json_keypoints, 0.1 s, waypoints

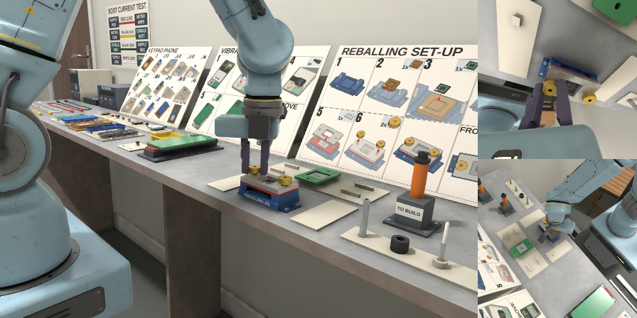R 415 -139 53, 1 0 -100, 58 -82 0, 20. Camera -29 -548 237, 66 70 -27, 73 -69 2
{"arm": {"points": [414.3, -138.4, 172.6, 403.5, -122.1, 52.5, 426.6, -154.9, 52.6]}}

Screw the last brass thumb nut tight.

{"arm": {"points": [407.9, -138.9, 172.5, 410.0, -128.7, 52.6, 408.8, -148.6, 52.5]}}
